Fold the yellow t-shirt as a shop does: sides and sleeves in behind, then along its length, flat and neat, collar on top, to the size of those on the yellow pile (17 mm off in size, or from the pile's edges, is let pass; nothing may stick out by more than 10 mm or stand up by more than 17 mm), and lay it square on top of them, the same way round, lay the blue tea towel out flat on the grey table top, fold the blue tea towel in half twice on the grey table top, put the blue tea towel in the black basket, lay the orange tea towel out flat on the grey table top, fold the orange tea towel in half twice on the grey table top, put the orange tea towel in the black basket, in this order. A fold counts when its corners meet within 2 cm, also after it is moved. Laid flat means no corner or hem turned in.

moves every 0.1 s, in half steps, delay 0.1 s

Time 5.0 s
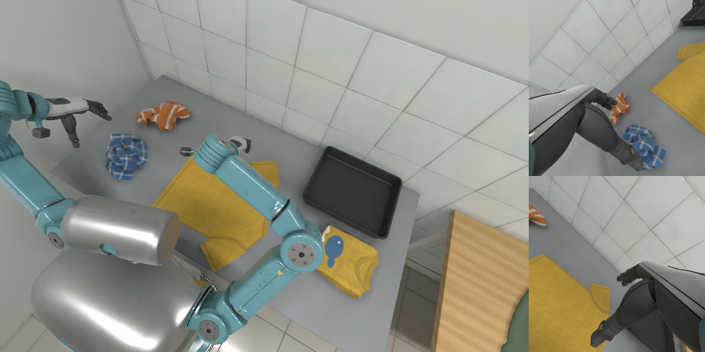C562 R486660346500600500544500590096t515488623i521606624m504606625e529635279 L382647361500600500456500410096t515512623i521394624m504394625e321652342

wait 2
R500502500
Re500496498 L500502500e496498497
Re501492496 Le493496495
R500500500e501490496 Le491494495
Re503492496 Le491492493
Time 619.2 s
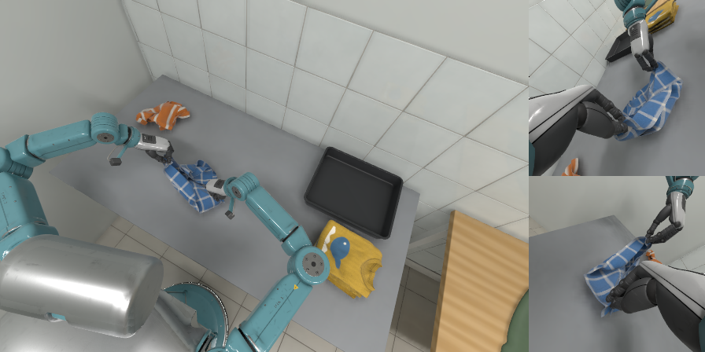C562 R471707336499600502415498552000t510544624i522546624m505552627e539664270 L422689364503600501405503468000t517460625i521446626m502454624e332652330

R541452498501516504500 L512470514503500496500
R542452500504516503500 L512470516503500496500
R544454502504514503500 L514472516501500496500
R546454505503514505500i497489494 L515470518501500496500
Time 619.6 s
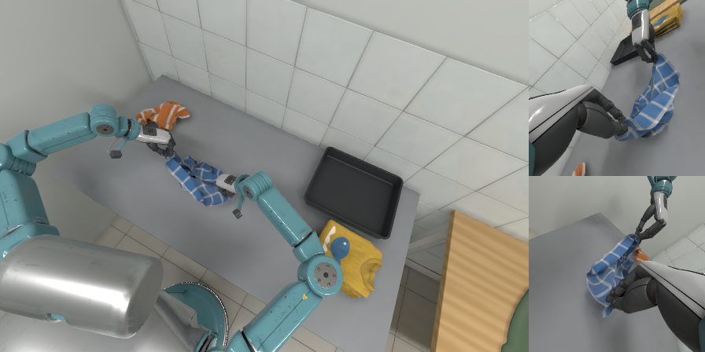C562 R480697336497600503421495562000t510544624i522546624m505552627e544658265 L425683368506600502406506468000t517460625i521446626m502454624e335651332

R546456507503514505500 L515470518503500494500
R547454509504514503500 L517470519503500494500
R547454511504514503500i498487494 L517470521
R549456511503514505500 L519468521501500496500
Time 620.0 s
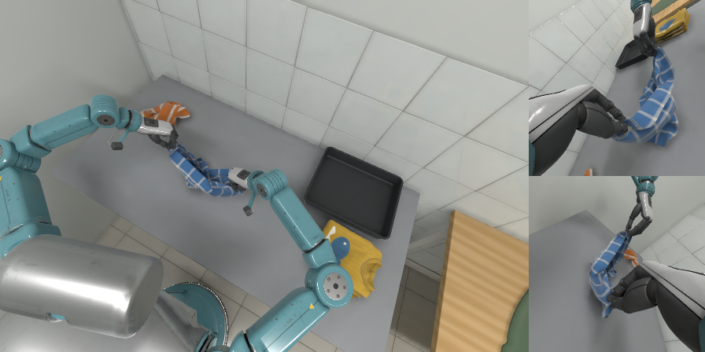C562 R488688337494600506427492568000t510545624i521548625m505552627e548655260 L428677371509600503406510468000t517460625i521446626m502454624e338649334

R551458512503514505500 L519468521503500494500
R551456514506514503500e508480485 L521470521503500494500
R548456515506514503500e506476489 L521470523503500494500
R550458516504514503500 L523468524
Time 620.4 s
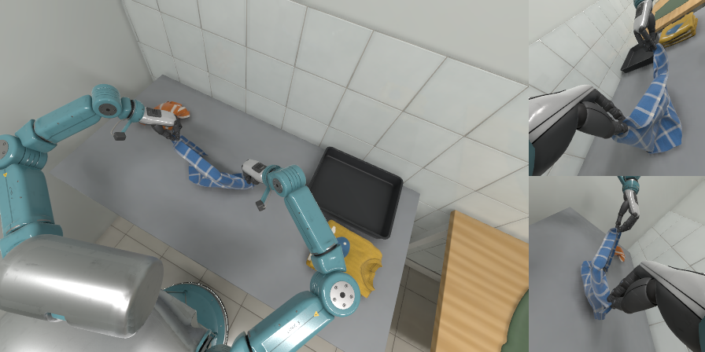C562 R500677340492599510436487576000t509545623i520548625m505552627e550652256 L433670376513599504406514468000t517459625i521446626m502454624e343647336

R549458513503512505500 L523468522501500496500e529480510
R549458513506512503500 L523470522503500494500
R551460514506514503500 L523470522503500492500
R551460514506514503500 L525470522503500492500
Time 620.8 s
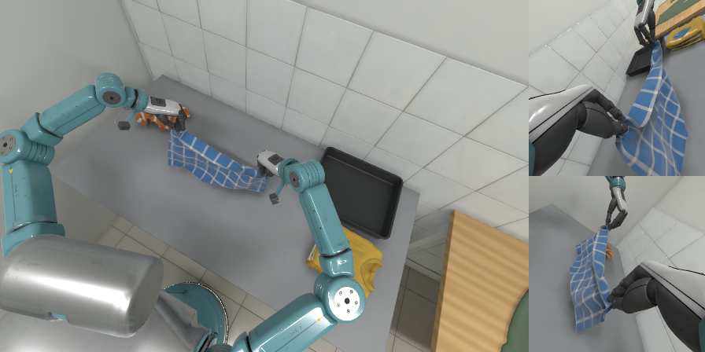C562 R511668344491599514444483581000t509545623i520548625m505552627e551648254 L438663381516599505407517468000t517459625i521446626m502454624e349644339

R551458514508512503500 L525470524503500492500
R549460513508512503500 L527470522503500492500
R548460515508512503500 L529472522503500492500
R548462515508512503500 L529472522503498492500
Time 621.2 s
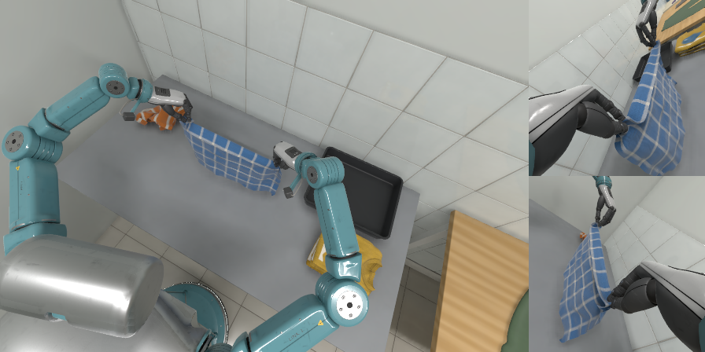C562 R520660346490598519451478585000t509545624i520548625m505552627e551646253 L443657385521598507408522469000t517459625i521445626m502454624e355642341

R548464515506512503500 L527472522503498494500
R545468513506512503500 L525474522503500494500
R539472512506510503500 L523480520503500494500
R533478511504508501500 L518484515
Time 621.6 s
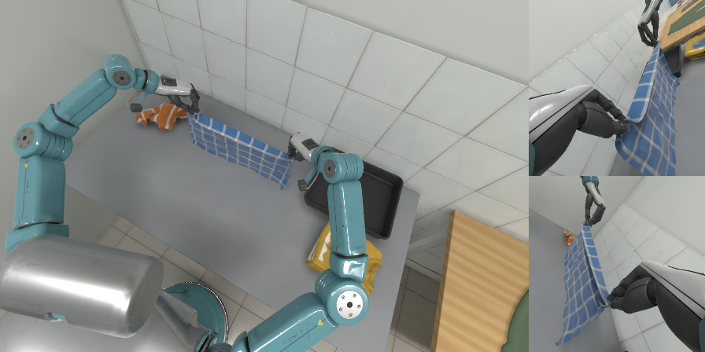C562 R531652350489596525460472588000t509545624i520549625m505552627e550644254 L450651390527596509409528469000t517459625i522445627m502454624e363640342

R525482508504506501500 L512488512503500496500
R519488505 L506492511
R514494502 L503496508
R508498501500502500500
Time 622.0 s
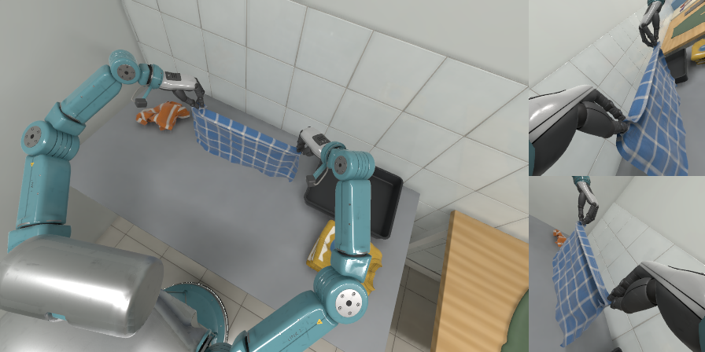C562 R536648352488595529464469588000t509545624i520549625m505553627e549642255 L454648393530595510410531470000t517458625i522444627m503454624e367639343

R504498499
L495500503500498500500
L495502503
hold
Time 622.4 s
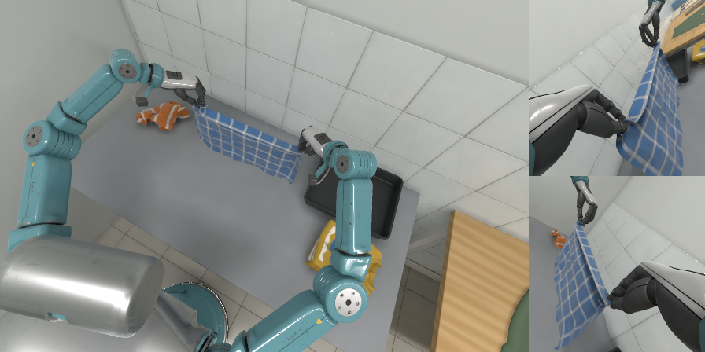C562 R537647353488595529465469588000t509545624i520549625m505553627e549642255 L455647393530595510410531470000t517458625i522444627m503454624e368639343

hold
hold
hold
hold
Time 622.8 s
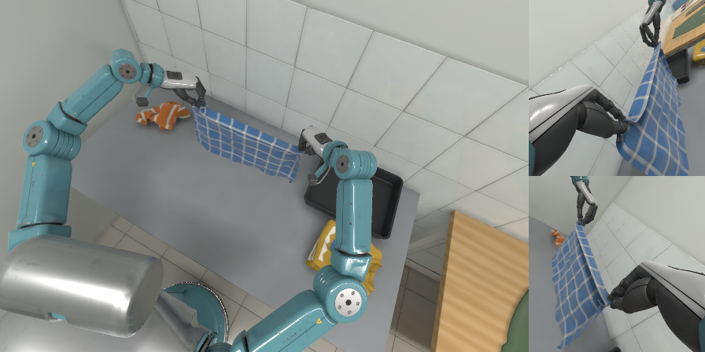C562 R537647353488595529465469588000t509545624i520549625m505553627e549642255 L455647393530595510410532469000t517458625i522444627m503454624e368639343

hold
hold
hold
hold
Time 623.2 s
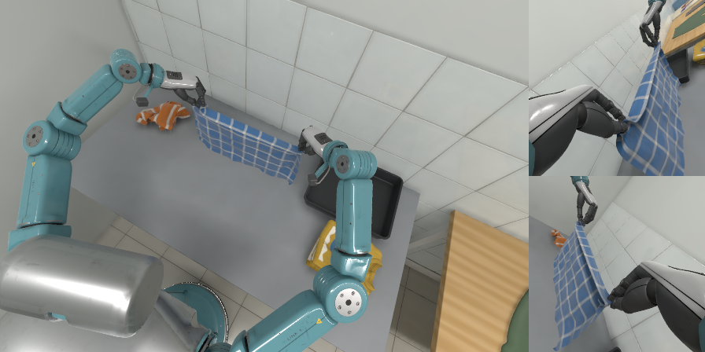C562 R537647353488595529465469588000t509545624i520549625m505553627e549642255 L455647393530595510410532469000t517458625i522444627m503454624e368639343

hold
hold
hold
hold
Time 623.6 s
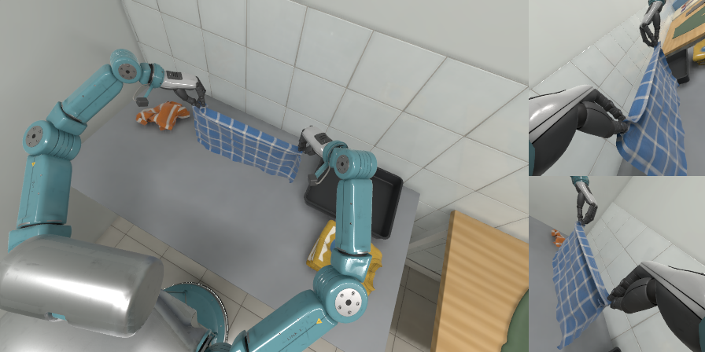C562 R537647353488595529465469588000t509545624i520549625m505553627e549642255 L455647393530595510410532469000t517458625i522444627m503454624e368639343

hold
hold
hold
R506506503 L497506508
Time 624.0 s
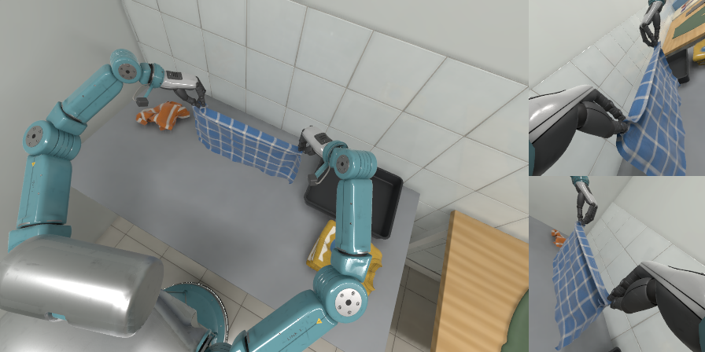C562 R537647353488595529465469588000t509545624i520549625m505553627e549642255 L455647393530595510410532469000t517458625i522444627m503454624e368639343

R509512507502500498500 L500510512502500498500
R510516514504500501500 L504514517503500496500
R512518516506500501500 L505518519503498496500
R512520518506500501500 L507520519503498496500
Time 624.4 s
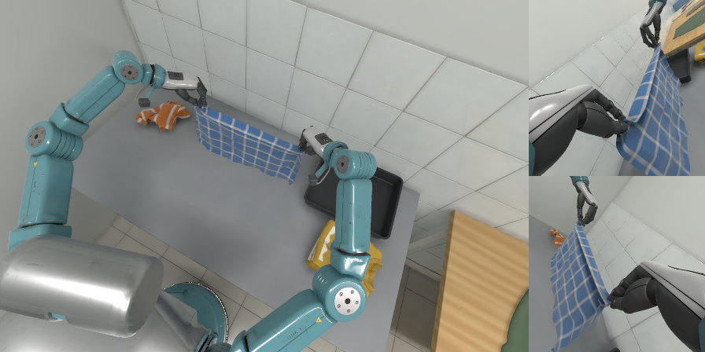C562 R538649354488594530465467588000t509545624i520549625m505553627e549643256 L456649395532594510411533470000t517458625i522444627m503454624e368641343

R512520518504500501500e497508506 L507518519503500496500
R510516516504500501500e497504504 L506514517503500496500
R508512511 L504512513
R505508505502500500500 L499508508
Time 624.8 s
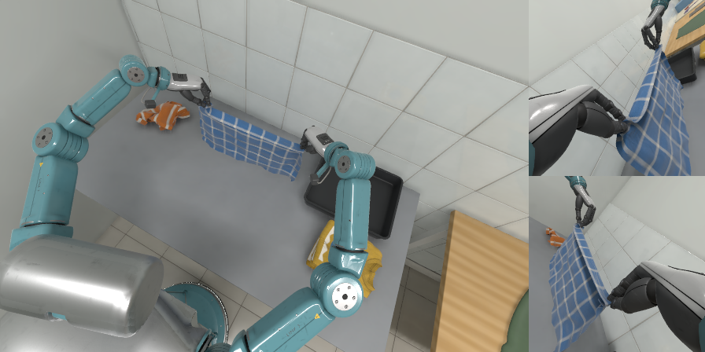C562 R540652358487593534465464586000t509545624i520549625m505552627e548645258 L458652399535593512412537470000t517458625i522444627m503454624e370643344

hold
L496502501500500500500
hold
hold
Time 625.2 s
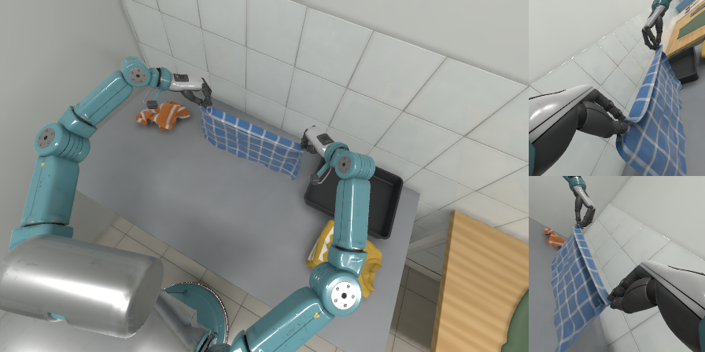C562 R540653359486593535465463586000t509545624i520549625m505552627e548646258 L459653399535593512412537470000t517458625i522444627m503454624e371644344

B499501500
B491505500
B478512500
L492498499 B465520500
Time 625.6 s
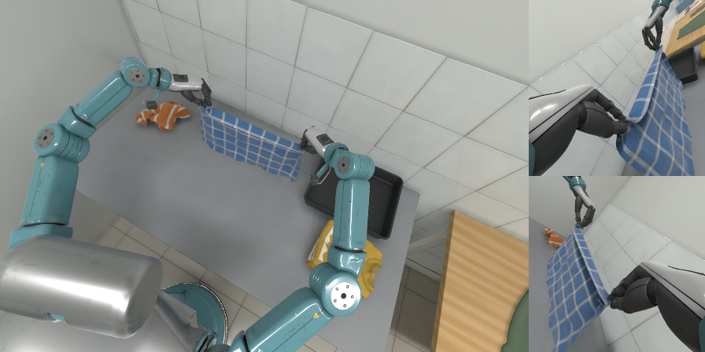C562 R540653359486593535466463586000t509545624i520549625m505552627e547646257 L458653399535593512412537470000t517458625i522444627m503454624e369644343

B457525500
B456526500
B461523500
B470517500
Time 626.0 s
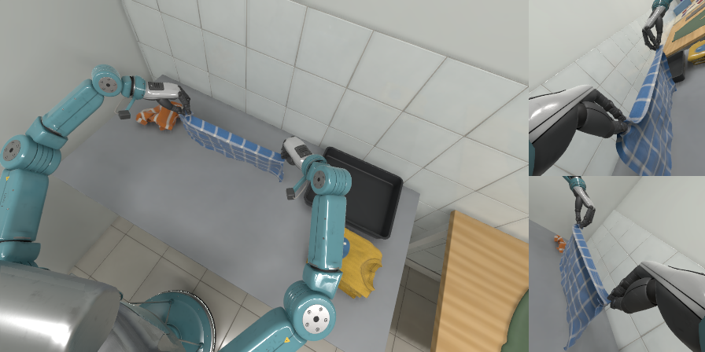C562 R522653347486593535465462586000t509545624i520549625m505552627e530646246 L440653387535593512412537470000t517458625i522444627m503454624e353644332

B483509500
hold
hold
hold
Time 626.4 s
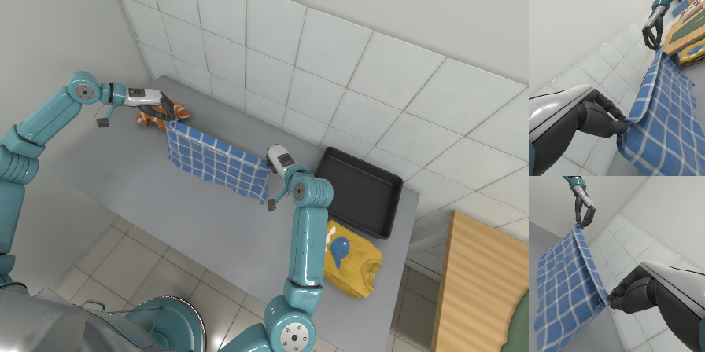C562 R513652341487593535465462586000t509545624i520549625m505552627e522646240 L432652381536593512412538470000t517458625i522444627m503454624e344644326

hold
hold
hold
hold
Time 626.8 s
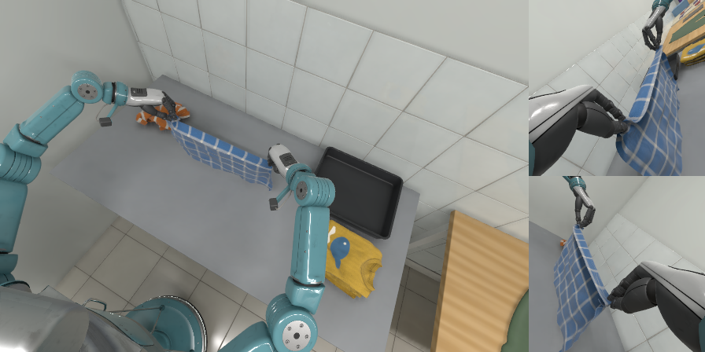C562 R514653342486593535465462586000t509545624i520549625m505552627e523646241 L433653382535593512412537470000t517458625i522444627m503454624e345644327

R500500500 L500500500500500500500
hold
hold
hold
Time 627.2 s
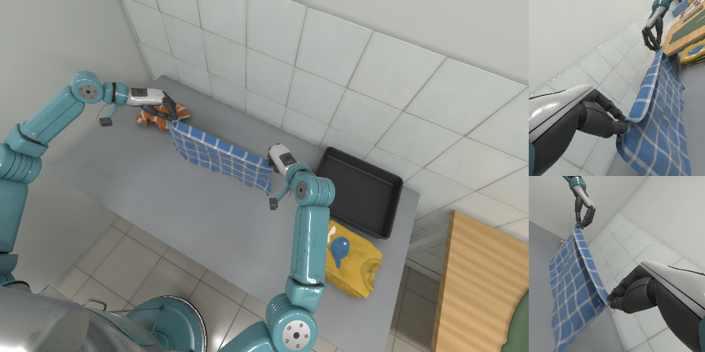C562 R514653342486593535466463586000t509545624i520549625m505552627e522646241 L433653382536593512412538470000t517458625i522444627m503454624e345644327

hold
hold
hold
hold
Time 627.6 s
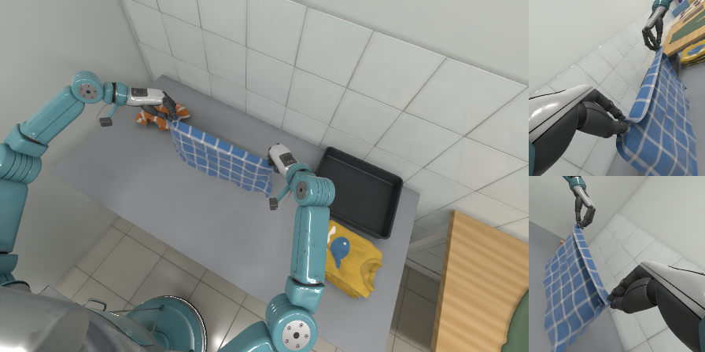C562 R514653342486593535466463586000t509545624i520549625m505552627e522646241 L433653382536593512412538470000t517458625i522444627m503454624e345644327

hold
hold
hold
hold
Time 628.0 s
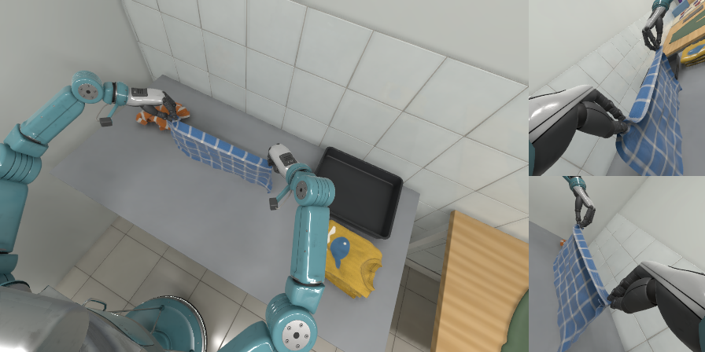C562 R514653342487593535466463586000t509545624i520549625m505552627e522646241 L433653382536593512412538470000t517458625i522444627m503454624e345644327

hold
hold
hold
hold
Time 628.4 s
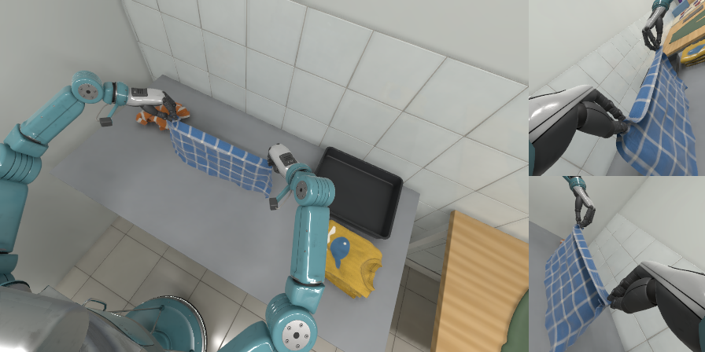C562 R514653342487593535466463586000t509545624i520549625m505552627e522646241 L433653382536593512412538470000t517458625i522444627m503454624e345644327

hold
hold
hold
hold
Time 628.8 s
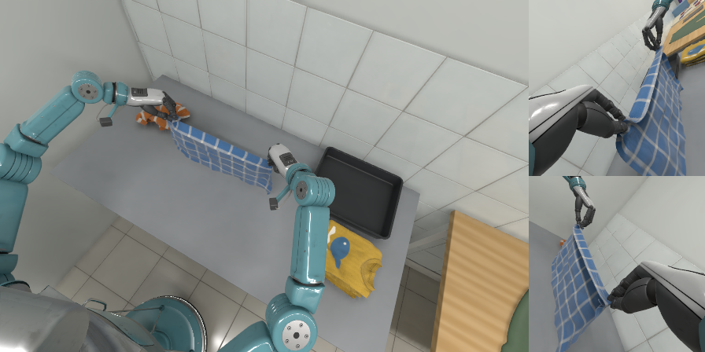C562 R514653342487593535466463586000t509545624i520549625m505552627e522646241 L433653382536593512412538470000t517458625i522444627m503454624e345644327

hold
hold
hold
hold
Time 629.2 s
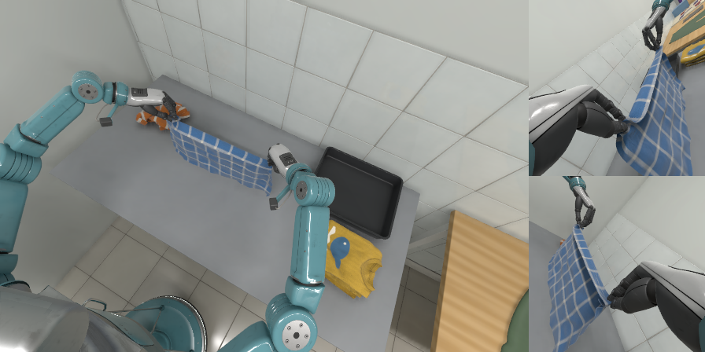C562 R514653342487593535466463586000t509545624i520549625m505552627e522646241 L433653382536593512412538470000t517458625i522444627m503454624e345644327

hold
hold
R499502496 L496502497
R497506493 L495506495
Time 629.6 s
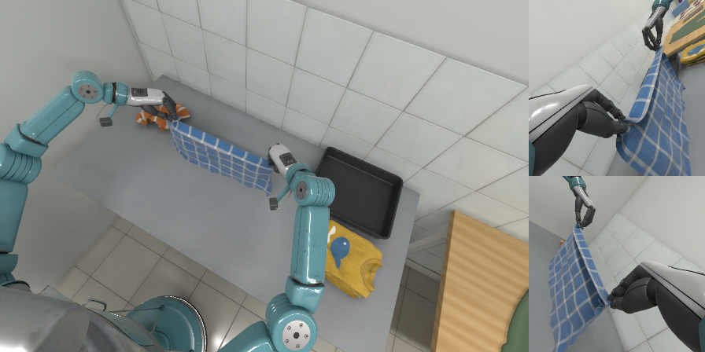C562 R514653342487593535466463586000t509545624i520549625m505552627e522646241 L433653382536593512412538470000t517458625i522444627m503454624e345644327

R496512489 L491512491500500502500
R492518485496500499500 L490518486499500504500
R489524478 L487526480499500506500
R486530472494500497500 L484532473499500506500
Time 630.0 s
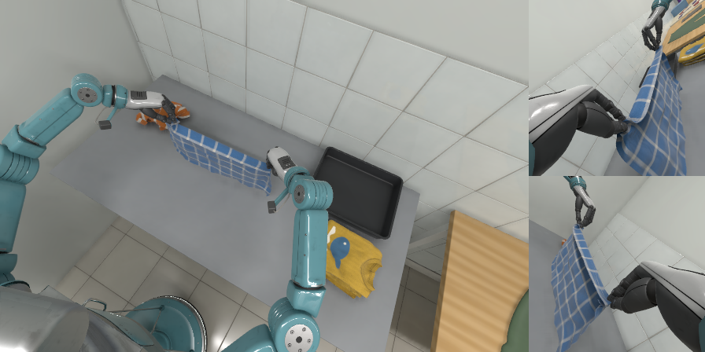C562 R513655340487593534465463586000t509545624i520549625m505552627e524647238 L432655380535593512412537470000t517458625i522444627m503454624e343645327

R483538465492500497500 L483538467497498506500
R481544463492500497500 L479542463497500508500
R480546461492500497500 L478544460497500508500
R480546459492500497500 L478546458497500508500
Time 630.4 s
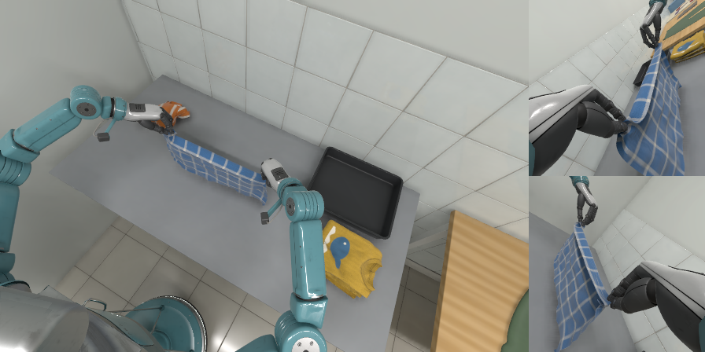C562 R510662333489595530465468588000t509545624i520549625m505552627e528650232 L429662373531595511410533470000t517458625i522444627m503454624e335647326

R480546459492500497500 L478546458497500508500
R478546458492500499500e513508464 L480546459497500510500e467504491
R478546458490500499500 L480546459497500510500e469502489
R480546459490500497500 L478546460497500508500
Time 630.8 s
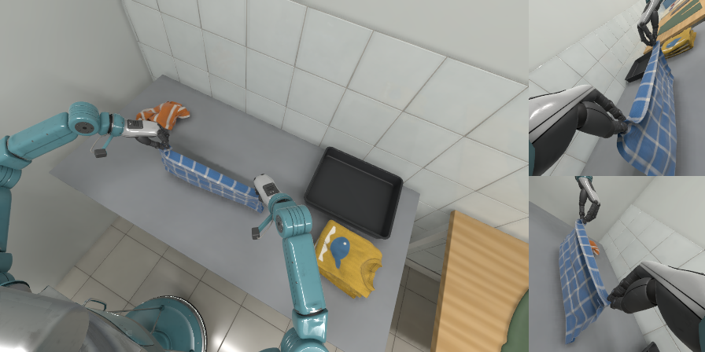C562 R506671325490596526465473589000t509545624i520549625m505552627e531653224 L425671364526596509409527469000t517458625i522444627m503454624e328650324

R480548459492500497500 L478546460497500508500
R478548458492500497500 L478548458497500510500
R480546459490500497500 L480546459497500510500
R480546459490500497500 L478546460497500508500
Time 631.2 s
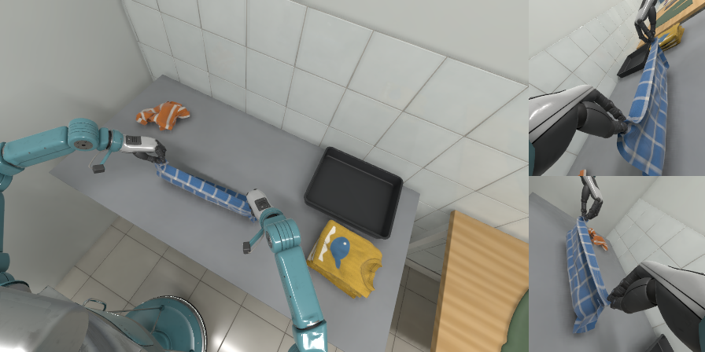C562 R501681316493598521464478591000t509545624i520549625m505552627e533655217 L421681356521598507408522469000t517458625i522444627m503454624e322652322

R480546459490498499500 L478546460497500508500
R480548459490498499500 L478548460497500510500
R480548461490500497500 L480548461496500512500
R480546461490500497500 L480546461496500512500
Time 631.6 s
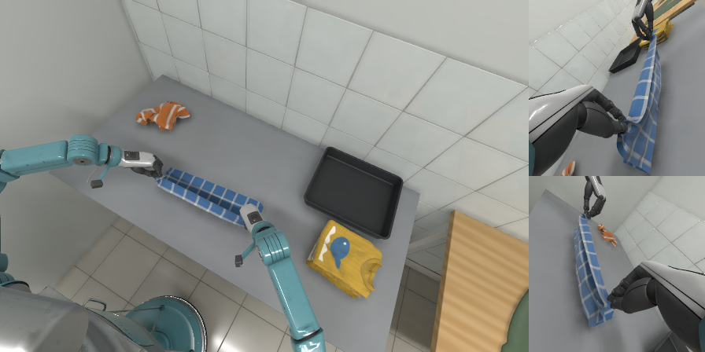C562 R497690308494599514464484592000t509545624i520549625m505552627e535658212 L417690347515599505407516468000t517458625i522444627m503454624e317654320

R480546459490500497500 L478546460497500510500
R480546459491500495500 L478548460497500510500e485504492
R480548459491500495500e503504482 L478548460497500510500
R480548459488500496500 L479546463497500510500
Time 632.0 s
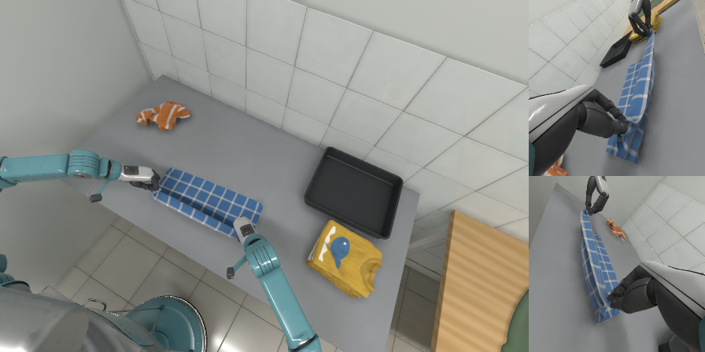C562 R493699300497600509464491593000t509545624i520549625m505552627e535660208 L413700339509600503406509468000t517458625i522444627m503454624e314656318

R480544461490500497500 L479546463496500512500
R481544463490500497500 L479544463496500512500
R483542465490500497500 L481542465499500510500
R485538467492500497500 L482536469499500508500
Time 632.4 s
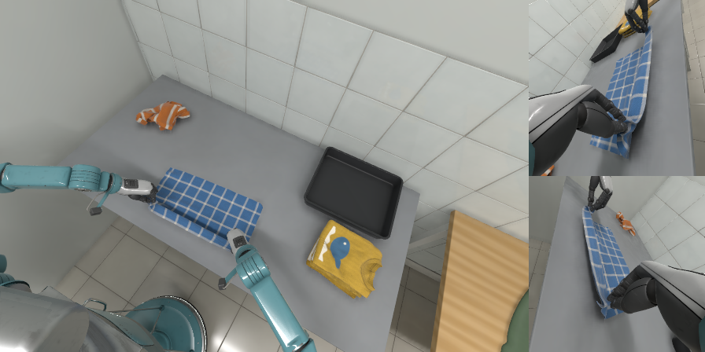C562 R489709292499600502464497593000t509545624i520549625m505552627e535661206 L409709331502600500405502468000t517458625i522444627m503454624e313658317

R488530474494500497500 L485530476497500506500
R491522480494498499500 L488522482497500506500
R494516485 L490516488
R498510490
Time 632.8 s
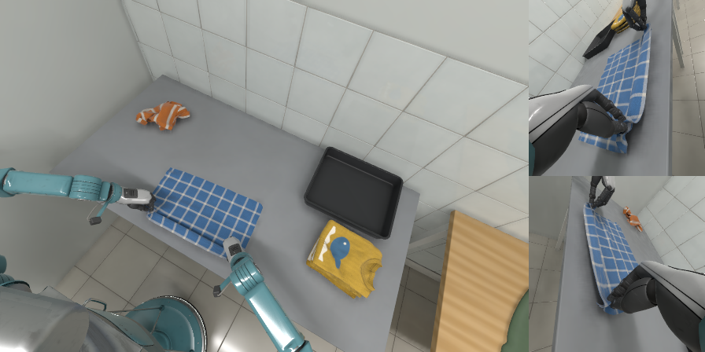C562 R486715287501600498463502593000t509545624i520549625m505552627e535663205 L406715326498600499405498468000t517458625i522444627m503454624e312660317

R499506494498500498500 L494504497
hold
hold
R500500498
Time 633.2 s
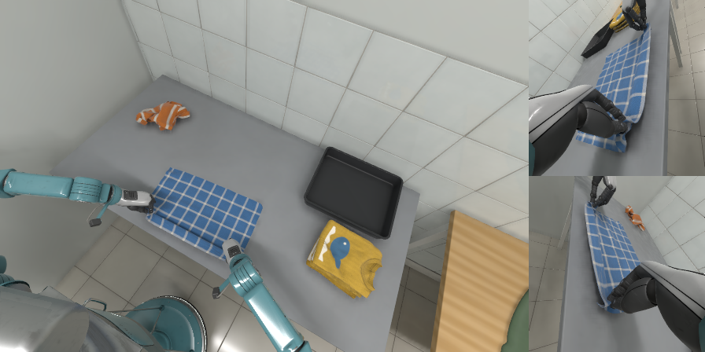C562 R486716285501600497463503593000t509545624i520549625m505552627e535663204 L406716325498600499405498468000t517458625i522444627m503454624e312660317

R500502498 L496504499500498502500
R497506493498500500500 L493510495499498504500
R494514489496500499500 L491514491
R494516487 L492516489499500504500
R494516487496500497500 L491516491499500506500
